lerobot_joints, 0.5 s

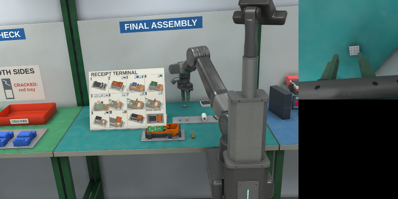R joints -22 63 43 0 74 77, 729 200 55, -1 -1 -100, 82 57 -1, 39. Torso joints 462. Base. Camera -1277 261 840, 93 8 -36, 6 -100 -7
{"j1.pos": -22.1, "j2.pos": 63.5, "j3.pos": 42.6, "j4.pos": -0.4, "j5.pos": 74.3, "j6.pos": 77.4, "grip.pos": 36, "t1.pos": 461.7, "forward.pos": 0.0, "left.pos": 0.0, "turn_left.pos": 0.0}

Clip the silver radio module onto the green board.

{"j1.pos": -22.1, "j2.pos": 66.7, "j3.pos": 39.3, "j4.pos": -0.4, "j5.pos": 73.9, "j6.pos": 76.6, "grip.pos": 36, "t1.pos": 461.7, "forward.pos": 0.0, "left.pos": 0.0, "turn_left.pos": 0.0}
